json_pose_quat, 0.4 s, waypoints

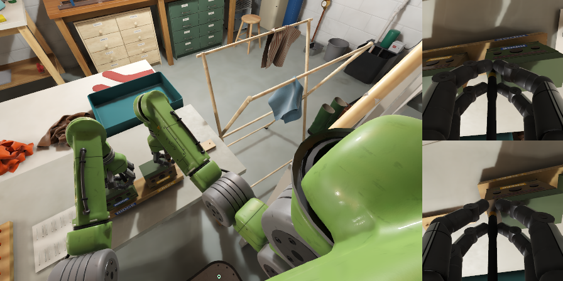R 517 -126 1010, 0 0 -100, 18 98 0, 7, tips 19 -12 146, 18 12 147, -18 12 147, -18 -13 147. L 517 43 1005, 0 -1 -100, 18 98 -1, 0, tips 18 7 145, 18 -7 144, -18 -13 146, -18 13 146. Base. Camera 97 -42 1620, 52 -34 -78, -54 -84 0
{"right": {"position": [0.517, -0.126, 1.010], "rotation": [0.002, 0.090, 0.996, -0.001], "gripper": 0.007, "thumb": [0.019, -0.012, 0.146], "index": [0.018, 0.012, 0.147], "middle": [-0.018, 0.012, 0.147], "ring": [-0.018, -0.013, 0.147]}, "left": {"position": [0.517, 0.043, 1.005], "rotation": [0.002, 0.091, 0.996, -0.003], "gripper": 0.000, "thumb": [0.018, 0.007, 0.145], "index": [0.018, -0.007, 0.144], "middle": [-0.018, -0.013, 0.146], "ring": [-0.018, 0.013, 0.146]}, "base": [0.000, 0.000, 0.000]}

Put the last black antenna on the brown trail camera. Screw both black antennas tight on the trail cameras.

{"right": {"position": [0.526, -0.113, 1.008], "rotation": [0.000, 0.509, 0.861, -0.001], "thumb": [0.019, -0.011, 0.147], "index": [0.018, 0.011, 0.147], "middle": [-0.018, 0.000, 0.143], "ring": [-0.018, 0.001, 0.142]}, "left": {"position": [0.526, 0.057, 1.005], "rotation": [-0.002, 0.509, 0.861, 0.000], "thumb": [0.018, 0.007, 0.144], "index": [0.018, -0.006, 0.143], "middle": [-0.018, -0.005, 0.144], "ring": [-0.018, 0.005, 0.143]}}
